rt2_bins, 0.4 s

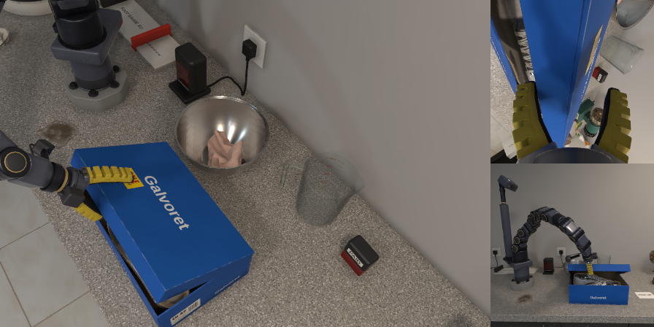R 211 -438 1120, 62 26 -74, 55 53 65, 65. Camera 436 -775 1733, 0 59 -81, 99 11 8

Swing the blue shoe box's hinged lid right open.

0 158 157 173 93 161 126 71
